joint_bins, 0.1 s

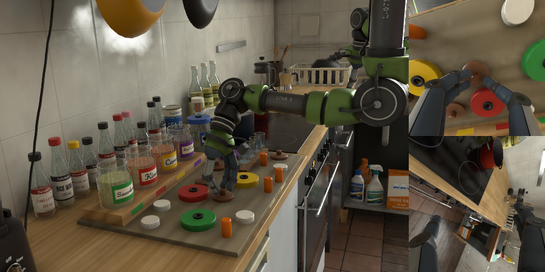R joints 37 -21 141 0 -111 -1, 352 -423 229, 61 -44 -65, 53 -38 76, 126, tips 0 -75 146, 12 74 147, -12 74 147. L joints 4 -8 103 -39 -85 -103, 421 315 43, 0 0 -100, 16 99 0, 21, tips 0 20 145, 12 -18 147, -12 -18 147. Torso joints 816. Base. Camera -113 1100 460, 57 -77 -28, -81 -58 -6

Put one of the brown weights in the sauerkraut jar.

128 128 128 128 128 128 255 128 128 128 128 128 128 128 128 128 128 128 128 128 128 128 43 128 128 128 128 128 128 128 128 128 128 128 128 128
